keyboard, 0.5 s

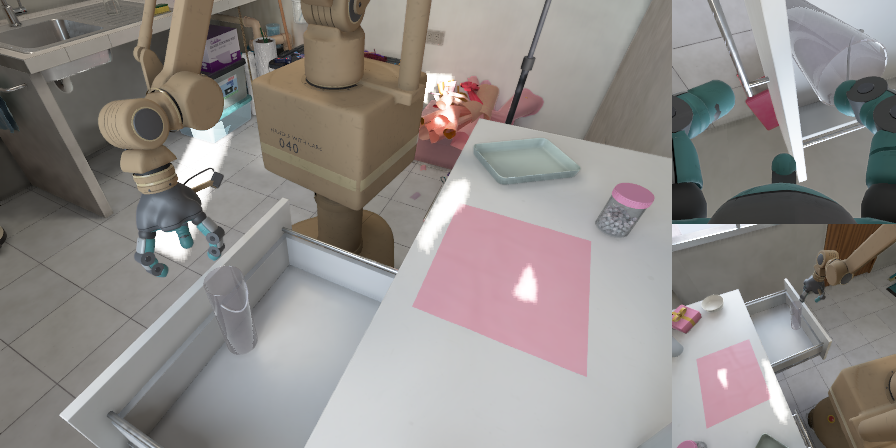R -256 464 448, 16 96 -24, 36 -29 -89, 77, tips 0 -49 120, 43 25 119, -42 24 119. Camera 1280, 0 67 75, 100 0 0

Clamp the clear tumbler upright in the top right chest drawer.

> a33 f25 w17 k6 q18 l3 x1
